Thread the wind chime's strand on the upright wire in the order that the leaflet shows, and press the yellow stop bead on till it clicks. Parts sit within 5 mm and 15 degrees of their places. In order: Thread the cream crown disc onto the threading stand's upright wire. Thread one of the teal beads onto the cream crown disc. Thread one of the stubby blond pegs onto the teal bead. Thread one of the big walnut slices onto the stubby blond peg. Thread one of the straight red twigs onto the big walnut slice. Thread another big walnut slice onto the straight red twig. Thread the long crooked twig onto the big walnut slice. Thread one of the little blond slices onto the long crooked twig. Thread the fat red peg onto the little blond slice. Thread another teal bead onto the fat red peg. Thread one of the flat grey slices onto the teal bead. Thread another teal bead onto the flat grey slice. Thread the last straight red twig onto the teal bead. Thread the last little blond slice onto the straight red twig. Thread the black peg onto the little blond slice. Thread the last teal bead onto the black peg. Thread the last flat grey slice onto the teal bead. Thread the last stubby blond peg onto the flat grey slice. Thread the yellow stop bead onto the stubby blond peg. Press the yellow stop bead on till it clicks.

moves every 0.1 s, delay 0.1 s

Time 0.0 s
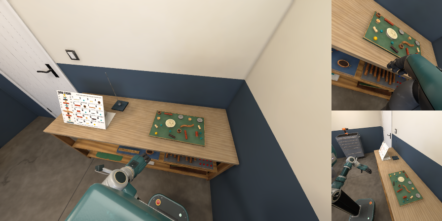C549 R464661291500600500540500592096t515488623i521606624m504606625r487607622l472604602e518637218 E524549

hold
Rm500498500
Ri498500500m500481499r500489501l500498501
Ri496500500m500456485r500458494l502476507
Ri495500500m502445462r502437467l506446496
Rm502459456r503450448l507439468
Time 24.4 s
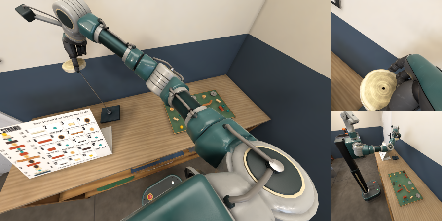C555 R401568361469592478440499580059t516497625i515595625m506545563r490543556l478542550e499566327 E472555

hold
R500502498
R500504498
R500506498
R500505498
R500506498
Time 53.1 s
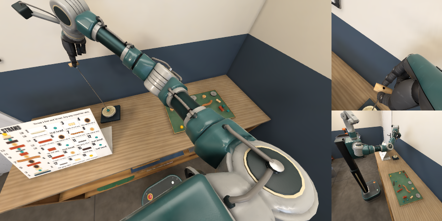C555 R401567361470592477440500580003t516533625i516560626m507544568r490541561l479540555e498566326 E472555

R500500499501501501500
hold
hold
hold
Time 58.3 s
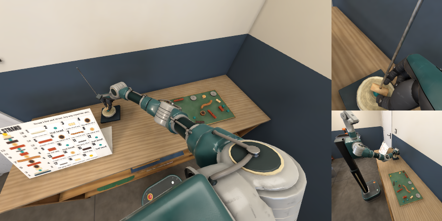C555 R403648365472593476426495567012t515528625i515565626m507544571r490541564l478540558e504600315 E472555

R538495509501514493500t500496500i500504500l501499501e533506508
R541500506501517492500t500491500i500509500m500500502
R544501506501518491500
R545502506500518491500m500499501l500499501
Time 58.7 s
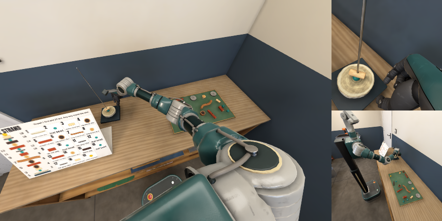C555 R418645370476595481438500578017t515525624i515569625m506544573r490541566l479540559e518603318 E472555

R544501507501518491500
R545501507501518491500
R545501508501518491500
R545501508500518491500
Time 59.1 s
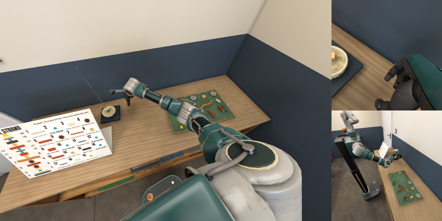C555 R437646373483598487460505592024t515520624i515574625m506543574r490541566l478539560e529606318 E472555

R544501507500518491500e518498502
R544501507500518491500
R545502507501518491500
R545502508501519491500
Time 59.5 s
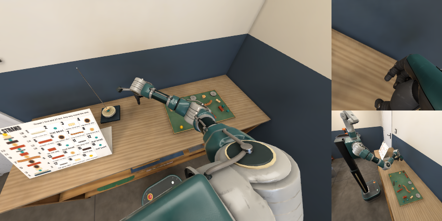C555 R456647377492599491486508599024t515520624i515574625m506543574r490541566l478539560e537606318 E472555

R544501508501518490500
R544501508500518490500
R544501507500518491500
R545502507501519491500e512496502
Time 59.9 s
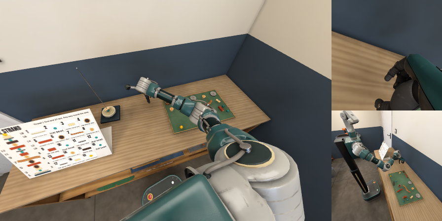C555 R474648381502600493513507599024t515520624i515574625m506543574r490541566l478539560e543606318 E472555

R545501508501518491500
R544501508501518491500
R539506507501516492500
R531515505501513493500
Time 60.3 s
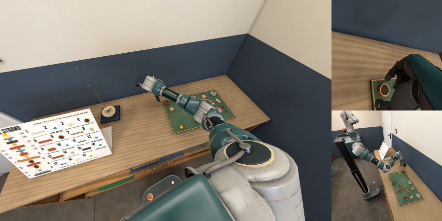C555 R493649384512599492538503592024t515520624i515574625m506543574r490541566l478539560e548605318 E472555

R521523503500509495500
R510527501
R503523499
R499513498
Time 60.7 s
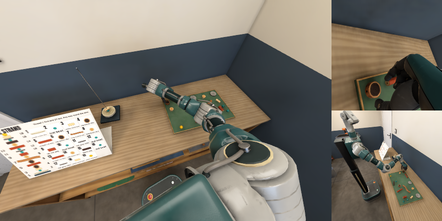C555 R503657386517598490551500586024t515520624i515574625m506543574r490541566l478539560e548607317 E472555

hold
R499499499
hold
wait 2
R500498500
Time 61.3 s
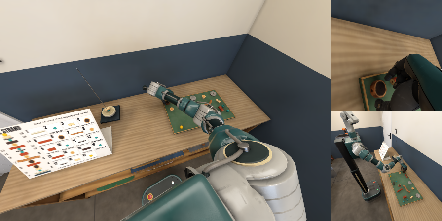C555 R503661386517598490551500586024t515520624i515574625m506543574r490541566l478539560e547608316 E472555

hold
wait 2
R499500499
R500502499500499500500
R500504499500498500500
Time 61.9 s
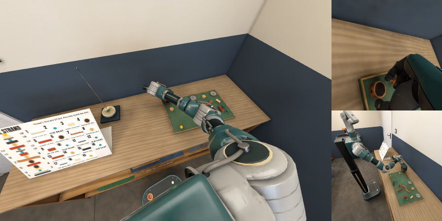C555 R503660387517598490551500586024t515520624i515574625m506543574r490541566l478539560e547608316 E472555

R501505499500498500500
R500505500
R500505500
R499505499
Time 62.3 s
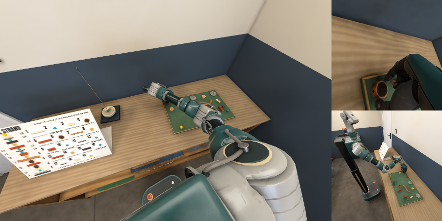C555 R503662387517598490549500587024t515520624i515574625m506543574r490541566l478539560e547608316 E472555

R500505498
R500505498
R500505499
R500503499
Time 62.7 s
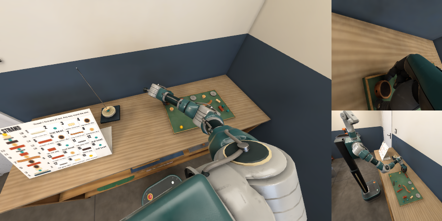C555 R503665387517598490549500587024t515520624i515574625m506543574r490541566l478539560e547609315 E472555

R500499499
hold
hold
hold
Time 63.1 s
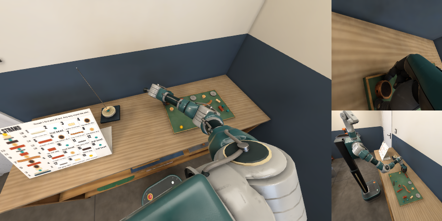C555 R503665387517598490549500587024t515519624i515574625m506543574r490541566l478539560e546609315 E472555

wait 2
Rt500503500i500498500
Rt500505500i500496500
hold
Rt500504500i500497500
Rt500499500i500501500
Rt500504499i500497499m500500499l501501499
Rt500507499i500494499m500500497r500500497l501500497
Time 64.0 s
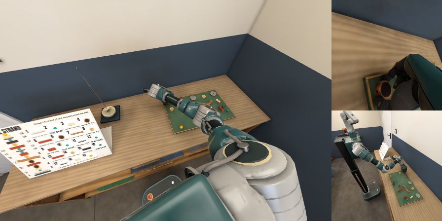C555 R503665387517598490549500587020t515523624i515572625m506543574r490541566l478539560e546609315 E472555

Rl501500497
Rm500500497r500500497l501500497
Rt501506499i501493499m500500497r500500497l501501497
Rt501507499m500500497
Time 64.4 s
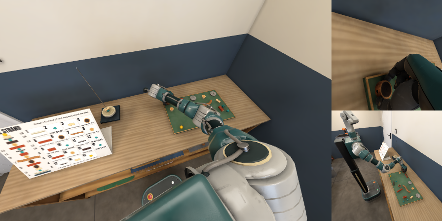C555 R503665387517598490549500587018t515524624i515571625m506543571r490540563l479539557e546609315 E472555

R499495499m500500497r500500497l500500498
R499480498m500500497r500501497l500501498
R497465498500499501500
R491457496499500505500t500507499m500501498l500501499
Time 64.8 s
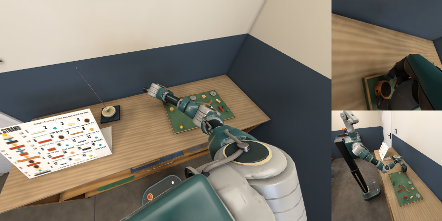C555 R503662387517598490549500587018t515524624i515570625m506543567r490541559l479540554e547608315 E472555

R482458493498500510500
R474457490497500514500m500501498r500501499
R469456488496499517500e497493506
R467454487496499519500
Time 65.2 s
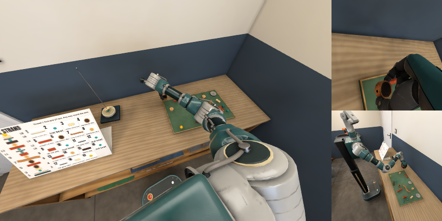C555 R496645385505599488548508588018t515524625i515570625m506544565r490542558l479541553e548605317 E472555

R467454488496500519500
R466456487496500519500
R466456487496500519500
R466456487496499518500
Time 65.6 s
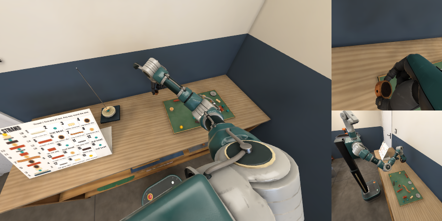C555 R482627380479596483543525587018t515524625i515570625m506544564r490542558l479541553e545604319 E472555

R466456487496499518500
R466456487496499519500
R467456488496500519500e481494505
R467457487496500519500t500505499i500494499
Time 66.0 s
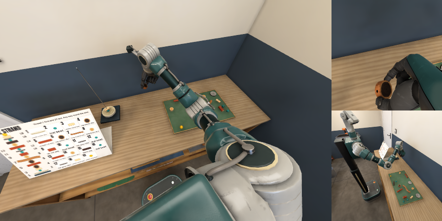C555 R467609375455587478533539586018t515524625i515570625m506544564r490542558l479541553e537602321 E472555

R466456487496500519500t500503499i500496499m500500502r500500501
R465457487496499519500m500500503l500500501
R465457487496499519500t500504499r500499502l500500502
R466458487496499519500
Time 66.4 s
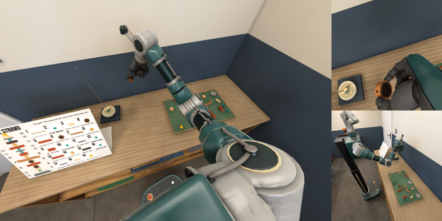C555 R453590370434570473520551583019t515523624i515570625m506544566r490542558l479541553e528600322 E472555

R466457487497500519500e482490503
R466458487496500519500e489487505
R466459487496500518500e493487506
R467467488496500518500e494492504
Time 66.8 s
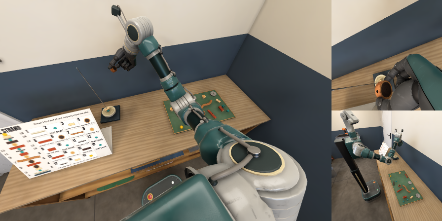C555 R439572365419549469505559580019t515524624i515570625m506544567r490541560l478541554e520596323 E472555

R466478488497500517500t500505499e495498500
R459492488497499517500t500506499i501495500e495505496
R453504487497499517500t500507499i501494499r500501499l501500499e497507495
R460513488497500512500i501493499m500500499e501507496
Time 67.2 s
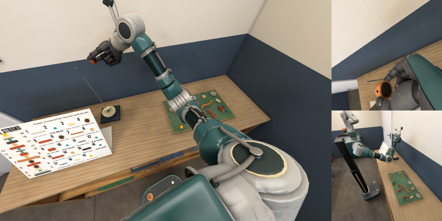C555 R424562360410527466490563577019t515524624i515571625m506544567r490541560l478541554e517595324 E472555

R474514492499500507500i501492499m500500498r499501498l500500498e504504498
R488510496t501507499e503502499
Re501501500
R500500498500501500500t501505499i500495499
